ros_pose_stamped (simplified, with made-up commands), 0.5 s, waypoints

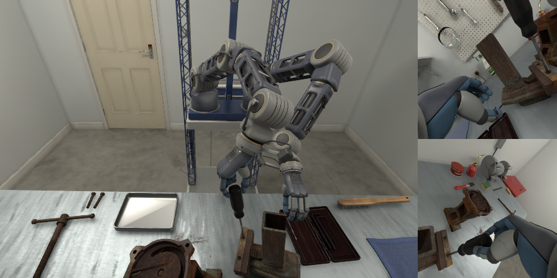R 871 -36 257, 8 18 -98, 25 -96 -15, 14, tips 13 21 104, 12 58 105, 5 38 53, -9 36 47. L 837 133 131, 42 -7 -90, -90 -9 -42, 30, tips 13 -18 105, 18 -61 105, 3 -60 105, -10 -61 102. Camera 1237 -97 667, -82 -1 -57, -2 100 0
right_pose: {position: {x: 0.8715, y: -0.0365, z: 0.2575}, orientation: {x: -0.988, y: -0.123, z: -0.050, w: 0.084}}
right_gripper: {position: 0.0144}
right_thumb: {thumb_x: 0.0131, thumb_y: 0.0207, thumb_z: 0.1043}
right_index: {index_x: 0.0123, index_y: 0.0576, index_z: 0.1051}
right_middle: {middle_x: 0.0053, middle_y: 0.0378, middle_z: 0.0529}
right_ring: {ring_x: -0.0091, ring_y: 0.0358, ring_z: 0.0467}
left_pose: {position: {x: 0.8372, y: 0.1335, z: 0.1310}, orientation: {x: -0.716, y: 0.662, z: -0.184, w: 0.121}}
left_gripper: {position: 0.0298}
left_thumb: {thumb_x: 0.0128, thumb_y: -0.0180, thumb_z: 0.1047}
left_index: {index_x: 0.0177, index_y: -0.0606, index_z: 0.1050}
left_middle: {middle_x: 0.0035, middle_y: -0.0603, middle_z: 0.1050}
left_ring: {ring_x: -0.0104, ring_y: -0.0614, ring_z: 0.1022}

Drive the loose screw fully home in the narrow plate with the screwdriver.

right_pose: {position: {x: 0.8717, y: -0.0362, z: 0.2676}, orientation: {x: -0.987, y: -0.127, z: -0.047, w: 0.082}}
right_gripper: {position: 0.0000}
right_thumb: {thumb_x: 0.0168, thumb_y: 0.0539, thumb_z: 0.0902}
right_index: {index_x: 0.0190, index_y: 0.0238, index_z: 0.0883}
right_ring: {ring_x: -0.0091, ring_y: 0.0359, ring_z: 0.0466}
left_pose: {position: {x: 0.8372, y: 0.1335, z: 0.1310}, orientation: {x: -0.716, y: 0.663, z: -0.184, w: 0.121}}
left_gripper: {position: 0.0303}
left_thumb: {thumb_x: 0.0128, thumb_y: -0.0176, thumb_z: 0.1039}
left_index: {index_x: 0.0176, index_y: -0.0614, index_z: 0.1053}
left_middle: {middle_x: 0.0035, middle_y: -0.0605, middle_z: 0.1050}
left_ring: {ring_x: -0.0105, ring_y: -0.0616, ring_z: 0.1022}
